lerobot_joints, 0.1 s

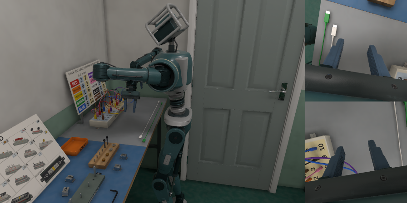R joints 96 62 -107 132 77 -100 -21, 334 -304 182, 0 -37 -93, -100 0 0, 45. L joints 99 28 -111 137 90 -94 19, 260 157 174, 0 37 -93, 100 2 1, 46. Torso joints 495. Base. Camera -149 1355 711, 20 -91 -36, -98 -21 0
{"right_j1.pos": 96.3, "right_j2.pos": 62.4, "right_j3.pos": -107.1, "right_j4.pos": 131.6, "right_j5.pos": 76.6, "right_j6.pos": -99.8, "right_j7.pos": -20.7, "right_grip.pos": 41, "left_j1.pos": 99.1, "left_j2.pos": 28.0, "left_j3.pos": -110.8, "left_j4.pos": 136.6, "left_j5.pos": 90.3, "left_j6.pos": -93.5, "left_j7.pos": 18.6, "left_grip.pos": 42, "t1.pos": 494.7, "forward.pos": 0.0, "left.pos": 0.0, "turn_left.pos": 0.0}

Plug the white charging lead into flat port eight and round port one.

{"right_j1.pos": 96.4, "right_j2.pos": 62.9, "right_j3.pos": -107.0, "right_j4.pos": 132.2, "right_j5.pos": 76.6, "right_j6.pos": -99.9, "right_j7.pos": -20.6, "right_grip.pos": 41, "left_j1.pos": 99.2, "left_j2.pos": 27.8, "left_j3.pos": -110.6, "left_j4.pos": 137.0, "left_j5.pos": 90.4, "left_j6.pos": -93.6, "left_j7.pos": 19.3, "left_grip.pos": 42, "t1.pos": 494.7, "forward.pos": -5.6, "left.pos": -1.2, "turn_left.pos": 0.0}
